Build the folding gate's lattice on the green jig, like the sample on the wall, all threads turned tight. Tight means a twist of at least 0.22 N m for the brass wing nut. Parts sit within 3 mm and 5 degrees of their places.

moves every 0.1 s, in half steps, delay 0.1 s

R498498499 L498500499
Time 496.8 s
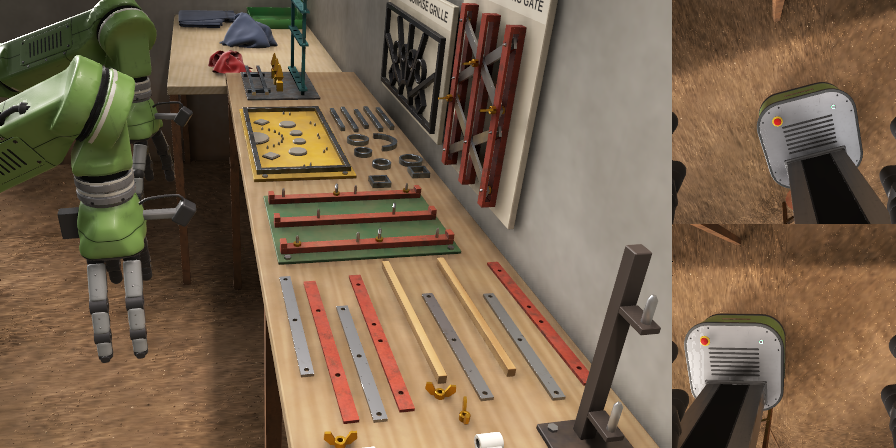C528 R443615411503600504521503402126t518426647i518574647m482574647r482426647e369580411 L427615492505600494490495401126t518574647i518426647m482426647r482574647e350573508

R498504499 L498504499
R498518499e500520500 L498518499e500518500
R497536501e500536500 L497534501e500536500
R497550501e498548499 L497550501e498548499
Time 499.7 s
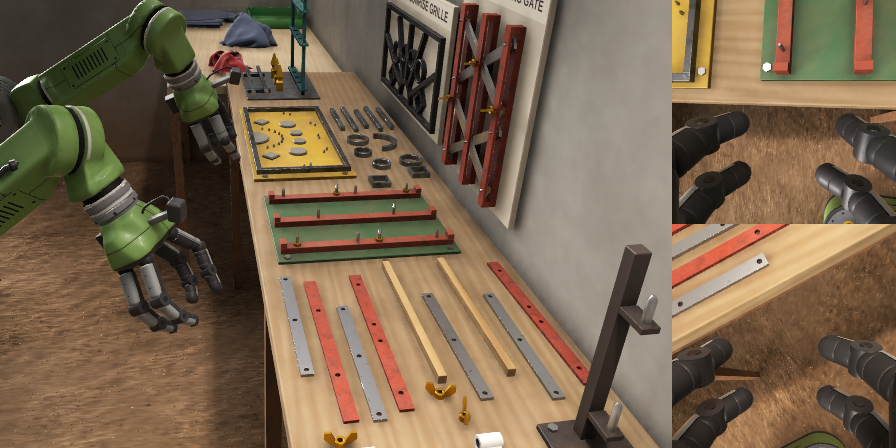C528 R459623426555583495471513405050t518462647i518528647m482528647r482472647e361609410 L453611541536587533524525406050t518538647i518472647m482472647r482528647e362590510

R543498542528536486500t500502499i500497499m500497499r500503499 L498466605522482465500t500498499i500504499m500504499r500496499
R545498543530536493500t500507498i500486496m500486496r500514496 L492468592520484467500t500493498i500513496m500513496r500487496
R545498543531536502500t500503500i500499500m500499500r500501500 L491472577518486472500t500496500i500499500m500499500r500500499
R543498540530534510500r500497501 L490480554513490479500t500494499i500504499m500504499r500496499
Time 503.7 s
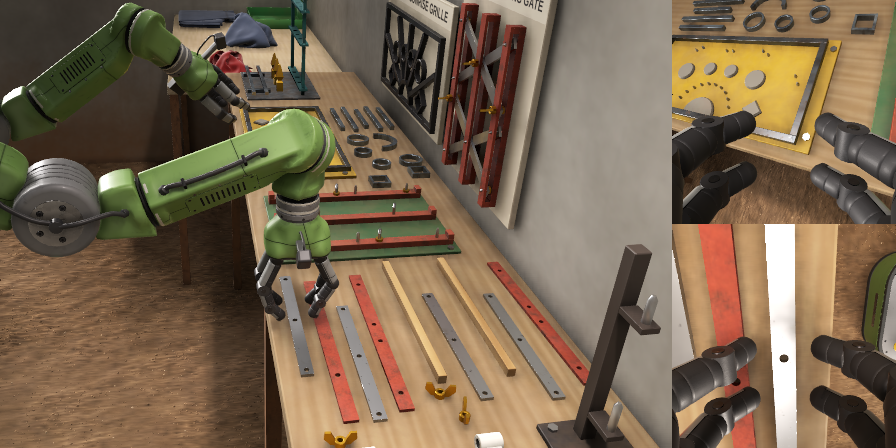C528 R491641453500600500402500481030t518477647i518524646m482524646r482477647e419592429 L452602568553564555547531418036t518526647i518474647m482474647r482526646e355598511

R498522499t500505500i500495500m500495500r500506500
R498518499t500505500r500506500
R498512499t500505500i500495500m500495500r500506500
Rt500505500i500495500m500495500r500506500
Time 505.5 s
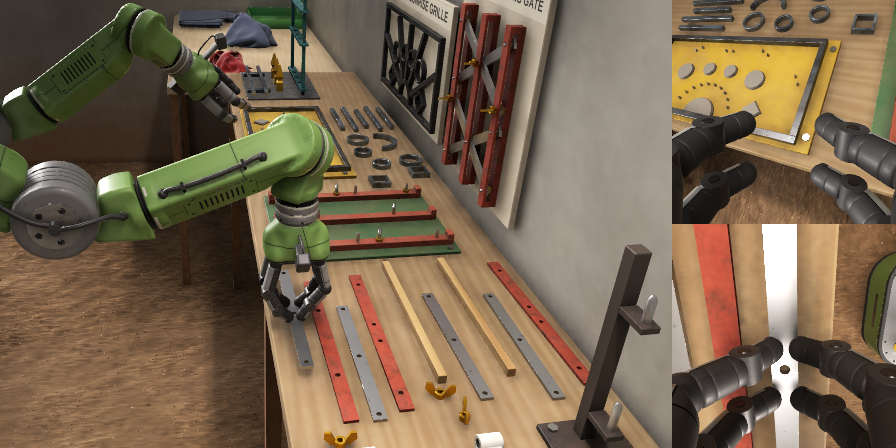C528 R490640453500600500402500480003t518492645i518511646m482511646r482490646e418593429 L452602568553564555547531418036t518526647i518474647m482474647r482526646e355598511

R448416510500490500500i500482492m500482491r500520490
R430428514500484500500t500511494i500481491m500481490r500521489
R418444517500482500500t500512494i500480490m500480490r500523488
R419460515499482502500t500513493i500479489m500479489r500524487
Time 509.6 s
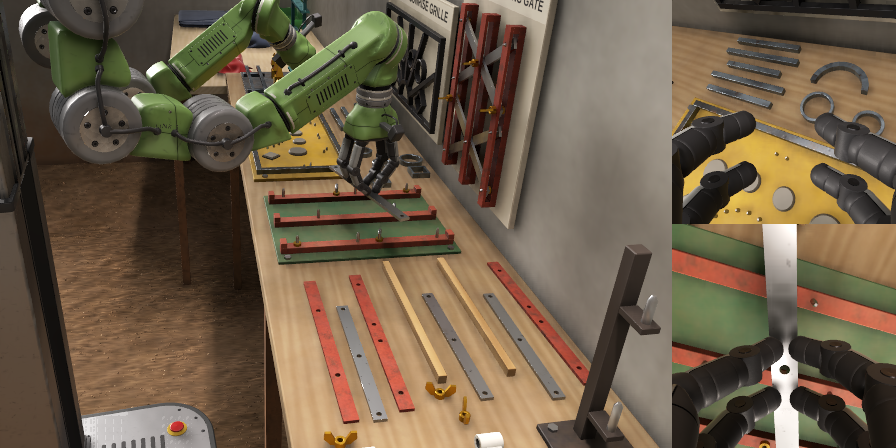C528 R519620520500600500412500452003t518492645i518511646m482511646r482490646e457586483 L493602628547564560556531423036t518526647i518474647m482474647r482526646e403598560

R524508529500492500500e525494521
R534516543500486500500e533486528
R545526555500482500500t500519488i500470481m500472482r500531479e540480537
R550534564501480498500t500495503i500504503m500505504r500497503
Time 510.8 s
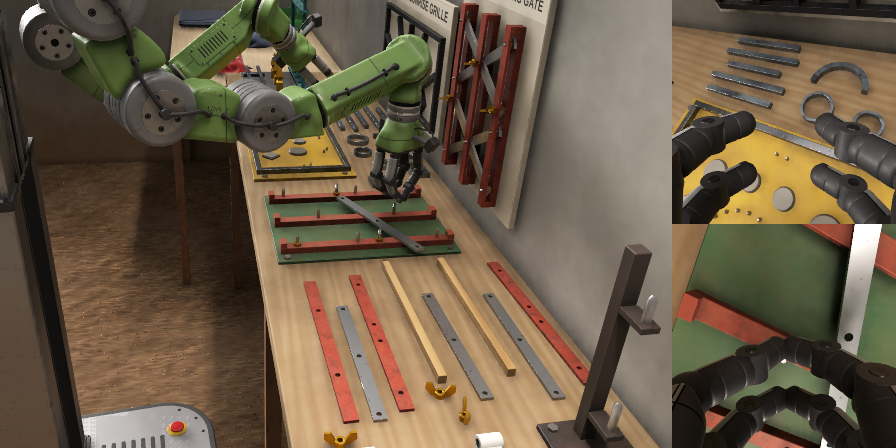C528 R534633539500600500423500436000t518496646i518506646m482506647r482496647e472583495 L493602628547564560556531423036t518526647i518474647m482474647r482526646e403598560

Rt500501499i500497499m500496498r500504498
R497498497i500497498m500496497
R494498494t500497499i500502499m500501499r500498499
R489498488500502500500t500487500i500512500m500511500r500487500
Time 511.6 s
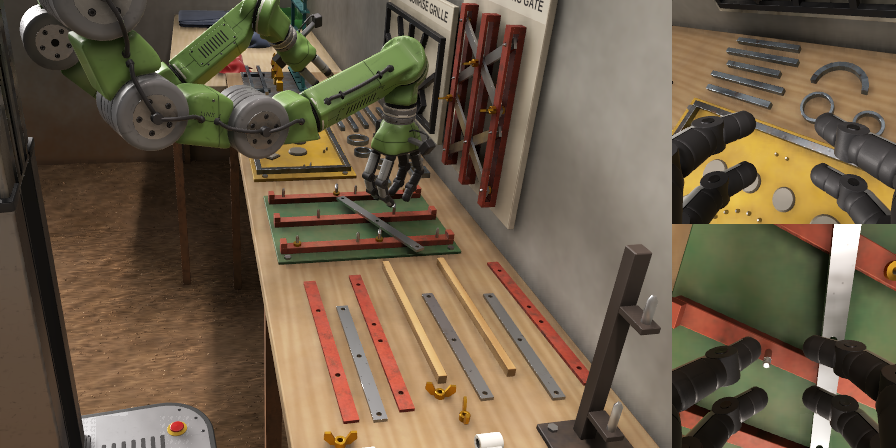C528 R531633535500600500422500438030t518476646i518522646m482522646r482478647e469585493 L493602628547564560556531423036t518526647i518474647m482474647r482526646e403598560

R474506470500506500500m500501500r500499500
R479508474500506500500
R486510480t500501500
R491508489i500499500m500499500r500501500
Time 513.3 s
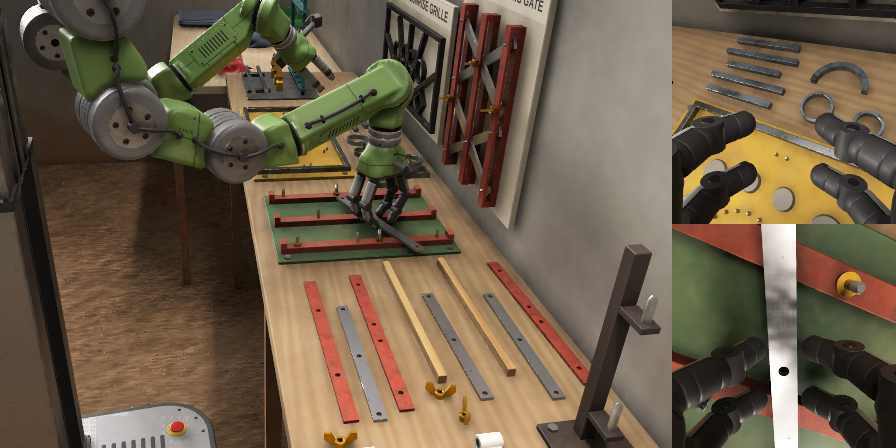C528 R526641528500600500418500443020t518482646i518518646m482519646r482481646e462592487 L493602628547564560556531423036t518526647i518474647m482474647r482526646e403598560

Rt500504500i500496500m500496500r500504500
Rt500504500i500496500m500496500r500504500
Rt500499500i500496500m500501500r500504500
Ri500501500m500501500r500504500
Rt500506498i500493497m500492497r500506498
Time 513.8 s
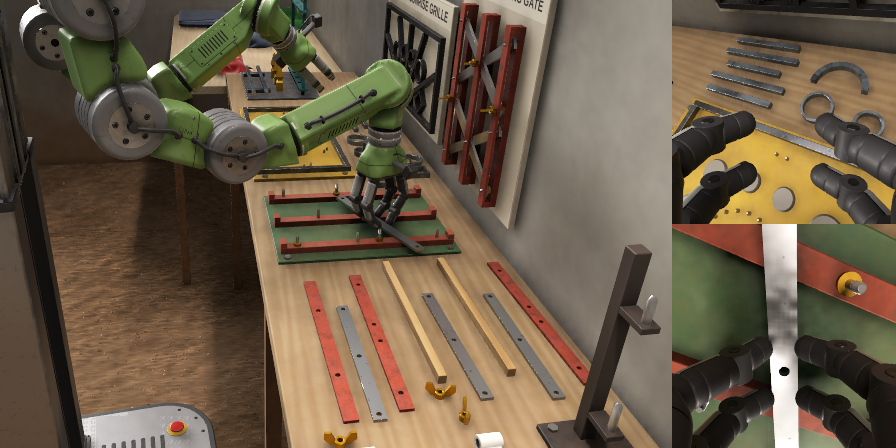C528 R526641528500600500418500443014t518485647i518514647m482516647r482486646e462592487 L493602628547564560556531423036t518526647i518474647m482474647r482526646e403598560

Rt500508498i500491497m500490497r500508497
Ri500491497
hold
R498498499t500504499i500494498m500493498r500505498
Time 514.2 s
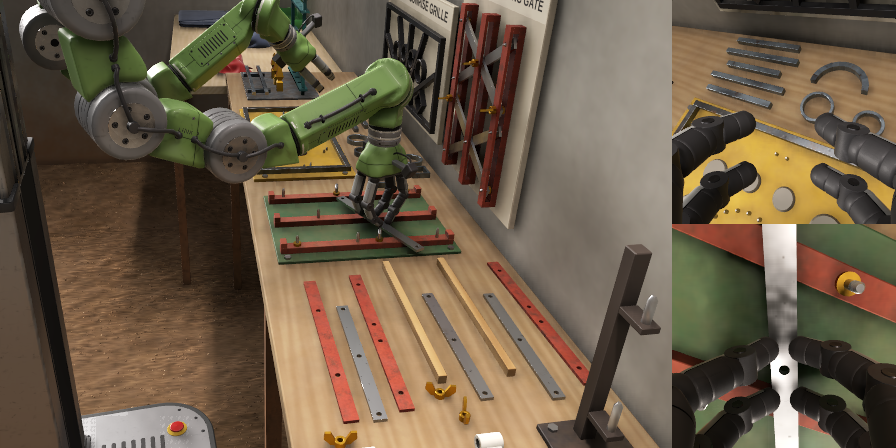C528 R525641528500600500418500443003t518492645i518511645m482511645r482489645e462592487 L493602628547564560556531423036t518526647i518474647m482474647r482526646e403598560

R498488499t500503499i500493497m500492497r500507497
R500472500t500504498i500491496m500491496r500508496
R501458503500498500500t500505498i500490496m500490496r500510496
R509460511500496500500t500506497i500489495m500489495r500511495
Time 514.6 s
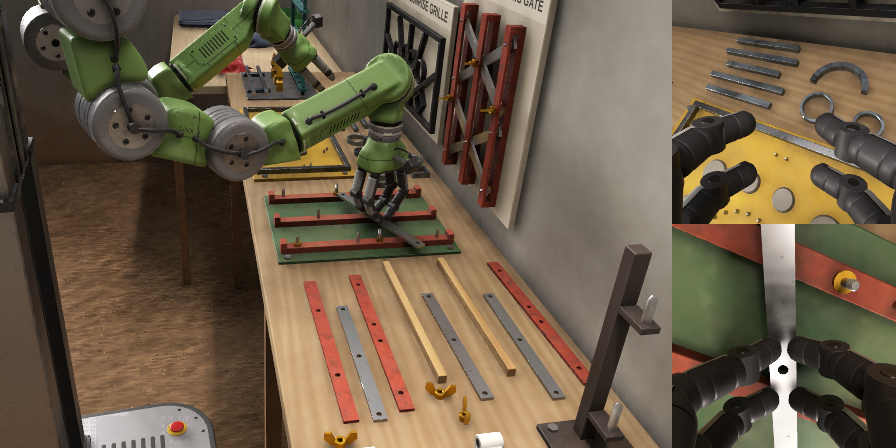C528 R526636528500600500418500443003t518491645i518510645m482510645r482489645e462590487 L494602628547564560556531423036t518526647i518474647m482474647r482526646e403598560

R518468523500494500500t500507497i500488495m500488495r500513495
R530482536500492500500t500508496i500487494m500486494r500514494
R536492542502490501500t500509495i500485493m500485493r500515493
R532498536502492501500t500510495m500484492r500517492
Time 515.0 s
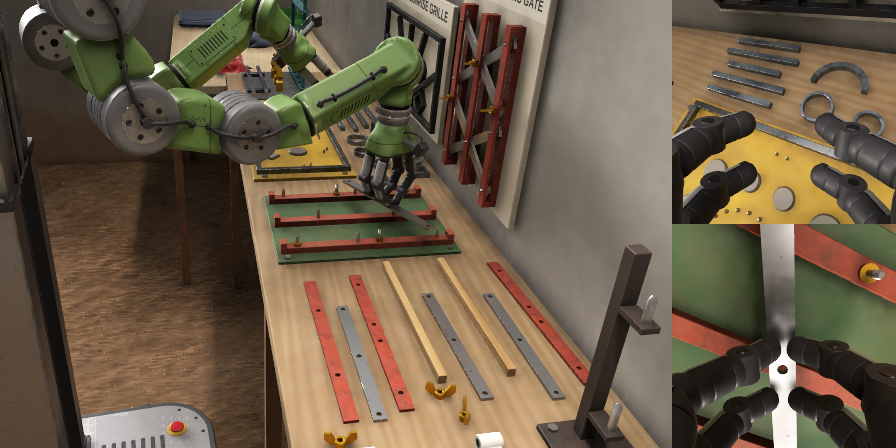C528 R530632534500600500421500439003t518491645i518510645m482510646r482488646e467586491 L493602628547564560556531423036t518526647i518474647m482474647r482526646e403598560

R521498526501494498500t500511495i500483492m500483492r500518492
Rt500512494i500482491m500482490r500519490
R499496502i500481490m500481490r500521490
Rt500513493i500480489m500479489r500522489
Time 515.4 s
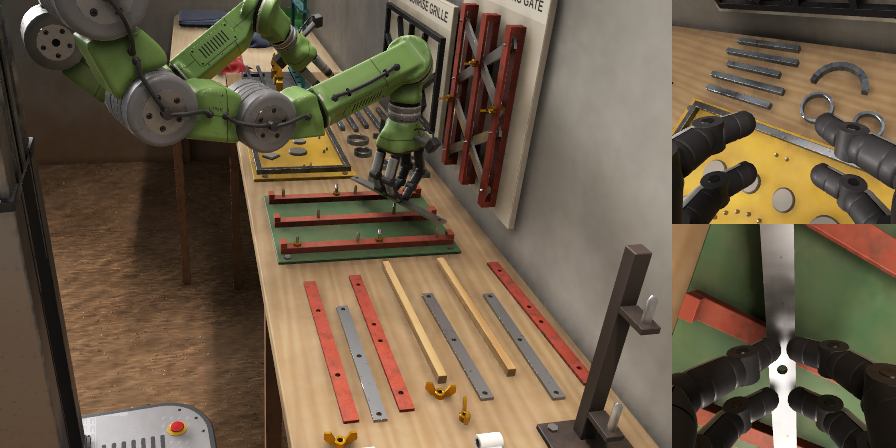C528 R534633539500600500423500436003t518491645i518510645m482510645r482488646e471583495 L493602628547564560556531423036t518526647i518474647m482474647r482526646e403598560

Rt500514492i500479488m500478488r500523488
Rt500515492i500477488m500477487r500524487
Rt500516491i500476487m500476486r500525486
R499498497t500517491i500475486m500475485r500526485
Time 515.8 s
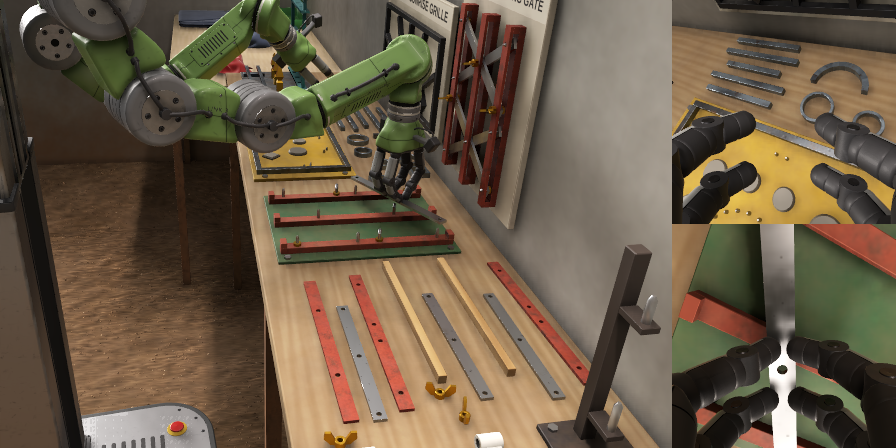C528 R534633539500600500423500436003t518491645i518510645m482510645r482488646e472583495 L493602628547564560556531423036t518526647i518474647m482474647r482526646e403598560

R499498497i500474485m500474484r500527484
Rt500518490i500473484m500473484r500529484
R499498497t500519489i500472483m500472483r500530483
Rt500520489i500471483m500471482r500531482
Rt500521488i500470481m500470481r500532481
Ri500469481m500469480r500533480
R497500497t500522487i500468480m500468479r500534479
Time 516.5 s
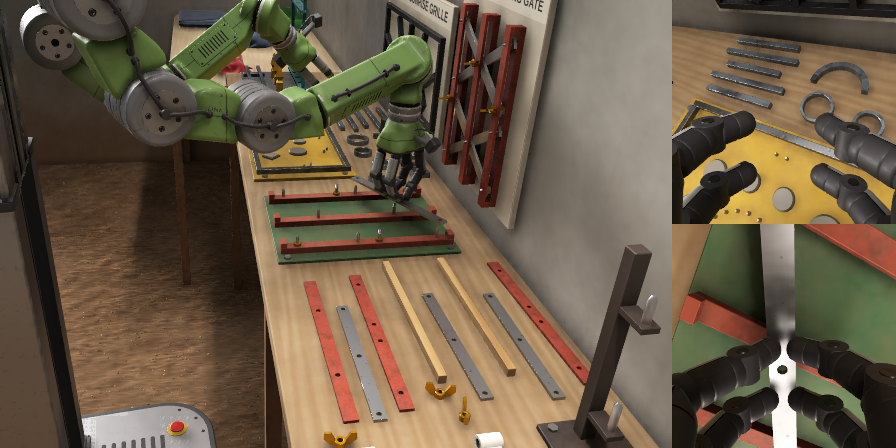C528 R535633538500600500423500436003t518491645i518510645m482510645r482488646e472583495 L493602628547564560556531423036t518526647i518474647m482474647r482526646e403598560

R495502496
R495502496
R496502499
R496506499
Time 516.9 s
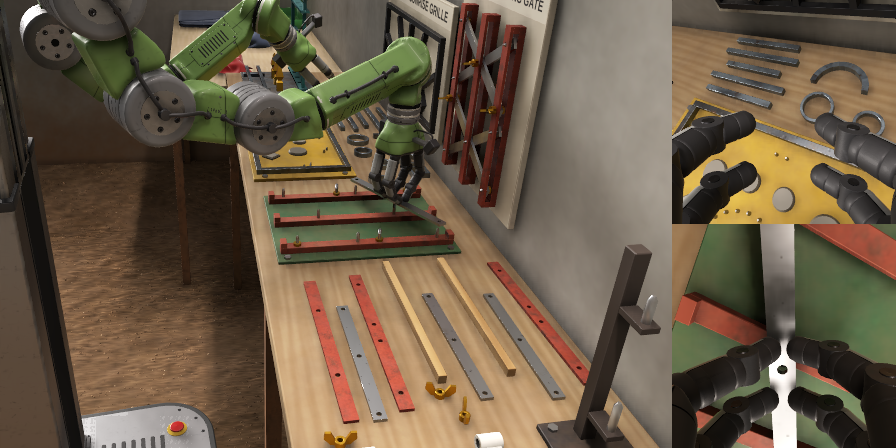C528 R534633538500600500423500436003t518491645i518510645m482510645r482488646e471584495 L493602628547564560556531423036t518526647i518474647m482474647r482526646e403598560

R498512499
R499514497
R499516497
R499516497
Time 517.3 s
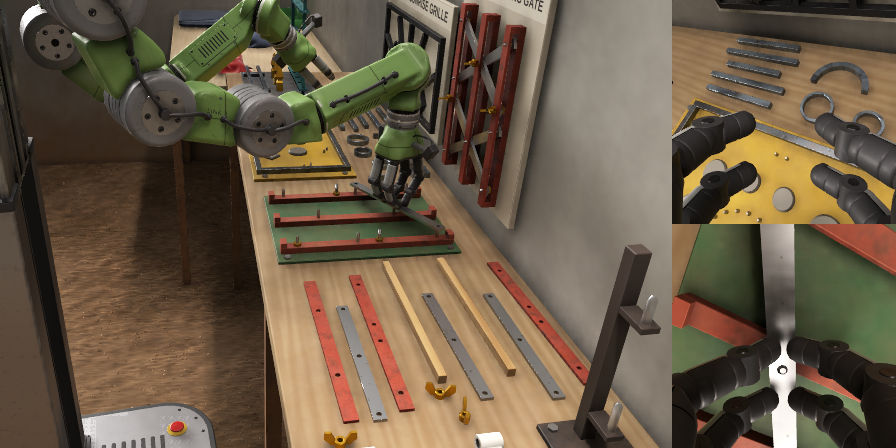C528 R534636538500600500423500436003t518491645i518510645m482510645r482488646e471585495 L493602628547564560556531423036t518526647i518474647m482474647r482526646e403598560

R497516497
R499514497
R498512499
hold
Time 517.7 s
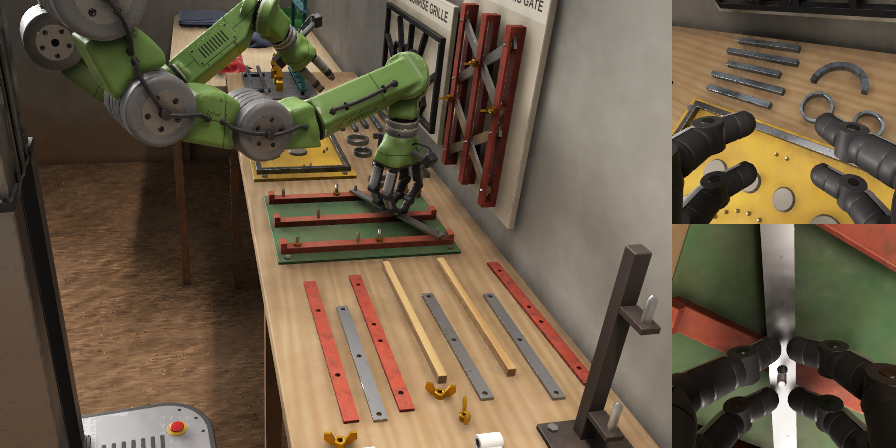C528 R534640538500600500423500436003t518491645i518510645m482510645r482488646e471586494 L493602628547564560556531423036t518526647i518474647m482474647r482526646e403598560

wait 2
Rr500533479
R497498497t500514492i500478487m500477487r500524487
Rt500497499i500498497m500498497r500503497
R499496497t500485501i500514501m500514501r500488501
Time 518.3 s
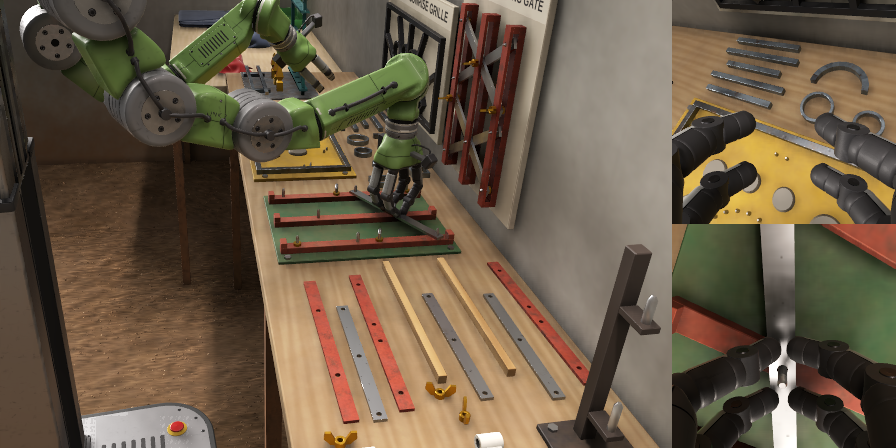C528 R534640538500600500423500436003t518491645i518510645m482510645r482488646e471586494 L493602628547564560556531423036t518526647i518474647m482474647r482526646e403598560

R499488497t500483502i500517502m500517502r500485501
R498476493501502498500i500516503m500517503
R494460481503502491500i500507501m500507501r500494501
R491448465504504482500t500499500
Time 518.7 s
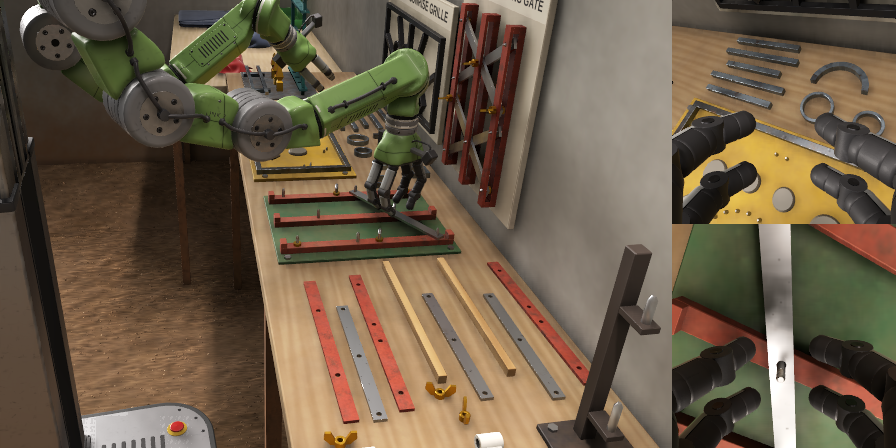C528 R534636537503600501422503437035t518474647i518526647m482526647r482474647e469587493 L493602628547564560556531423036t518526647i518474647m482474647r482526646e403598560

R485446444508508471500
R480448423509510461500
R475462405508512452500
R473474392507516448500
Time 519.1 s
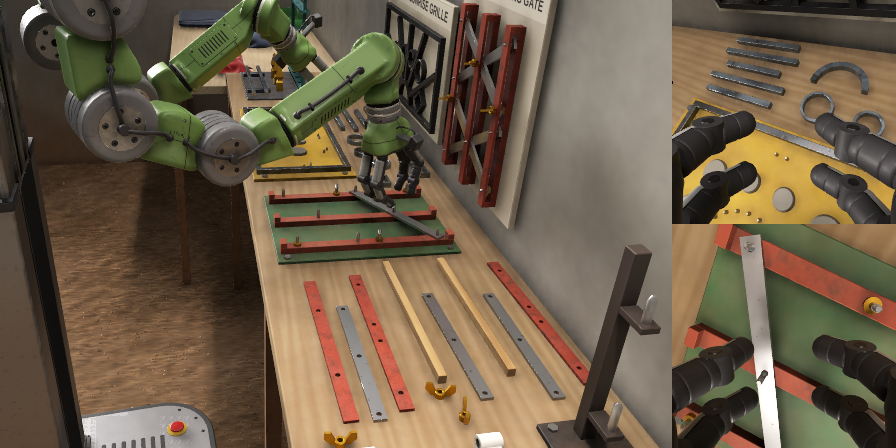C528 R532627526524597506422523441036t518474647i518526647m482526647r482474647e459593485 L493602628547564560556531423036t518526647i518474647m482474647r482526646e403598560

R473486387504516451500
R474490385500516456500
R474496383496518463500
R474498383493520472500
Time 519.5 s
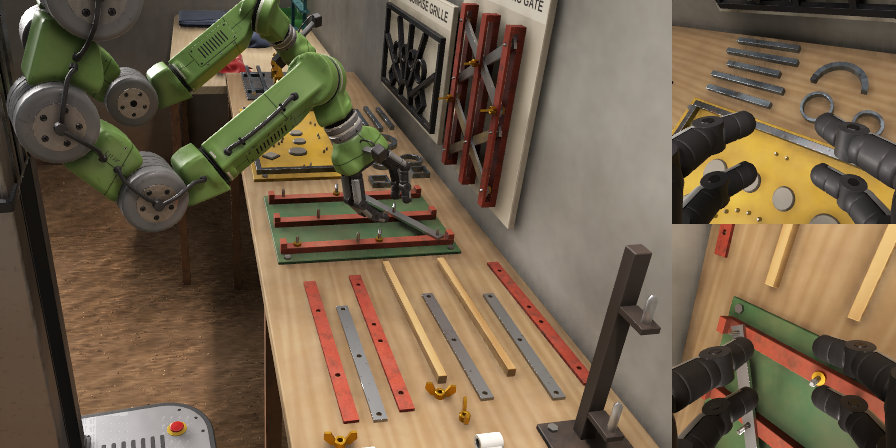C528 R526623500558582503429551452036t518474647i518526647m482526647r482474647e430606465 L493602628547564560556531423036t518526647i518474647m482474647r482526646e403598561

R476500384490520486500
R476500384491520497500
R479502383492520510500
R479502383495520521500
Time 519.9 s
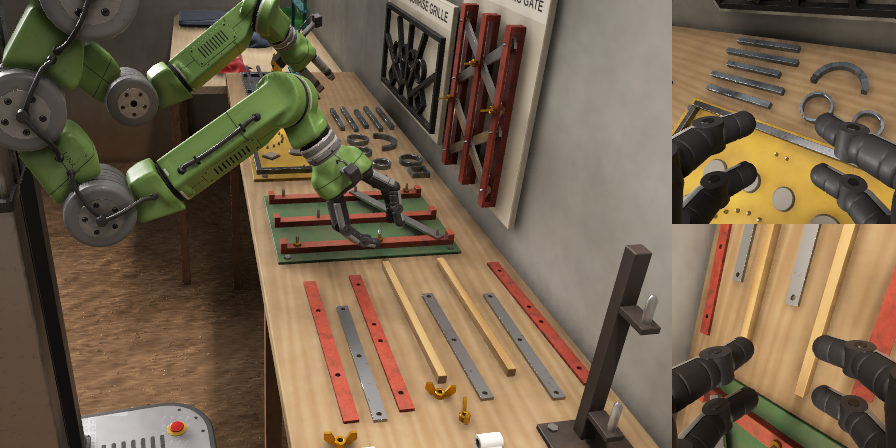C528 R522623476560579490425552459036t518474647i518526647m482526647r482474647e418606460 L493602628547564560556531423036t518526647i518474647m482474647r482526646e403598561

R480504384497520535500
R482508384502518543500
R484514385509518549500
R483520389514516551500
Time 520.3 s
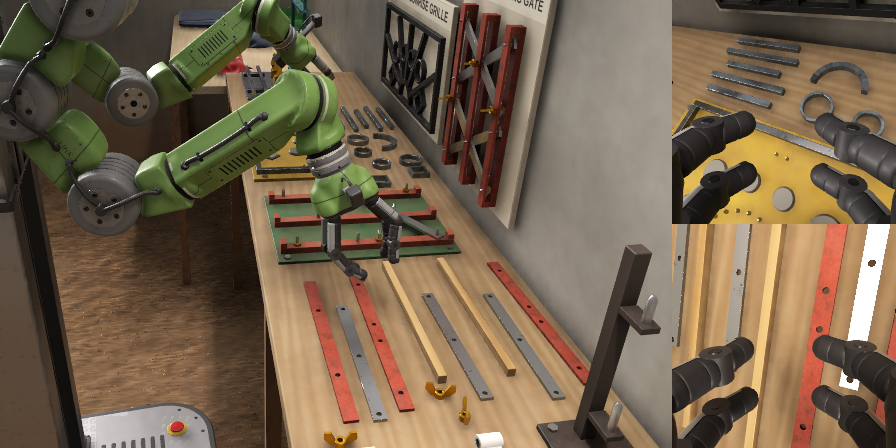C528 R517625453535593486409529470036t518474647i518526647m482526647r482474647e427601462 L493602628547564560556531423036t518526647i518474647m482474647r482526646e403598561

R485530402519514549500
R487542413519512542500
R490548435516510533500
R491548457510506520500
